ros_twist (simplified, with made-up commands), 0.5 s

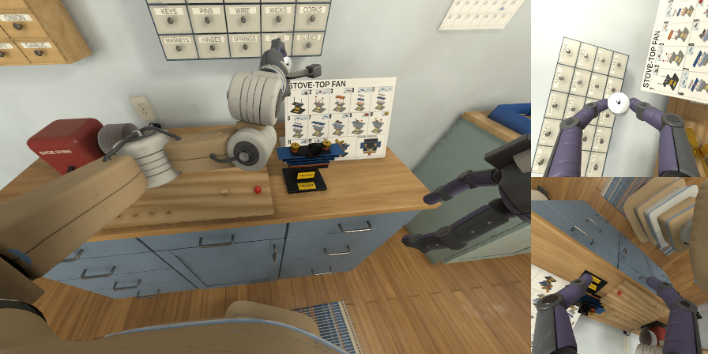R 273 -190 262, 18 23 -96, -82 58 -1, 79, tips 0 -48 146, 0 48 147. L 587 56 363, 100 -7 -6, -8 -29 -95, 25, tips 0 20 145, 0 -21 147. Base. Head 11 47. Camera 99 12 489, 67 13 -73, 18 -98 0

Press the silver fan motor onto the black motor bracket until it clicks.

right_twist: {linear: {x: 0.004, y: 0.005, z: 0.006}, angular: {x: 0.00, y: -0.12, z: 0.28}}
right_gripper: {position: 0.079}
right_thumb: {thumb_x: 0.000, thumb_y: 0.000, thumb_z: 0.000}
right_index: {index_x: 0.000, index_y: 0.000, index_z: 0.000}
left_twist: {linear: {x: -0.025, y: -0.042, z: -0.035}, angular: {x: 0.04, y: -0.03, z: -0.08}}
left_gripper: {position: 0.010}
left_thumb: {thumb_x: 0.000, thumb_y: 0.000, thumb_z: 0.000}
left_index: {index_x: 0.000, index_y: 0.000, index_z: 0.000}
cmd_vel: {linear: {x: 0.000, y: 0.000}, angular: {z: 0.000}}
head: {pan: 0.00, tilt: 0.00}
